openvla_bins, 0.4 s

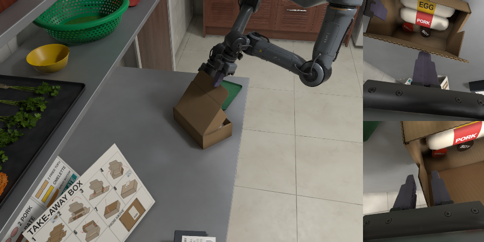R 79 -158 1681, -53 81 25, 47 53 -71, 30. L 152 -165 1507, -33 77 55, 53 63 -57, 0. Base. Camera 1155, -5 -74 -67

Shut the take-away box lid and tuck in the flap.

118 83 149 137 136 118 82 134 130 134 129 129 127 1 128 128 128
